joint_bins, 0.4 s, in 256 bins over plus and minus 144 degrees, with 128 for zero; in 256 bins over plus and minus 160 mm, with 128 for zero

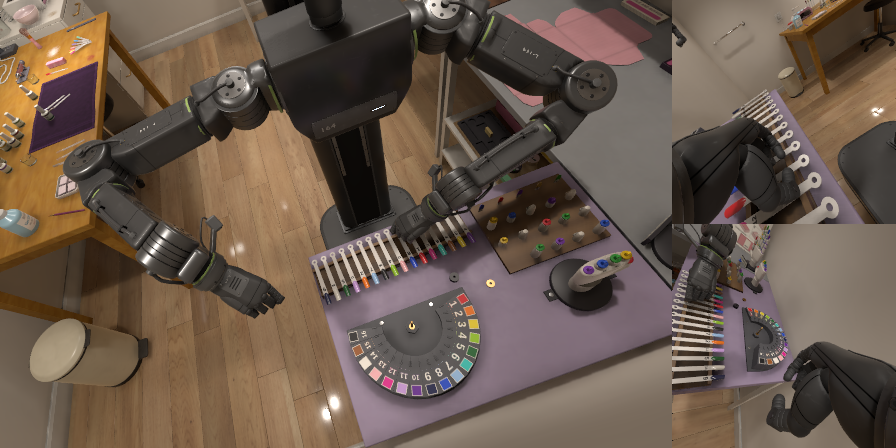R joints 71 87 -67 123 100 -58 -15, 425 -293 214, 0 0 -100, 67 74 0, 10, tips 15 23 91, 15 56 91, 5 37 62, -8 34 55, -18 32 50. L joints 61 46 -94 124 76 -46 -12, 307 35 26, -17 0 -98, -4 100 0, 6, tips 15 -26 90, 15 -53 92, 5 -36 62, -8 -34 55, -18 -33 50. Torso joints 694. Base. Camera 684 -107 809, -51 -2 -86, 30 93 -20

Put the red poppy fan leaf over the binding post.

128 128 128 128 128 128 128 33 128 128 128 128 128 128 128 128 128 128 128 128 128 128 128 127 128 128 127 128 129 127 19 128 128 128 128 128 128 128 128 128 128 128 128 128 128 128 128 128 128 128
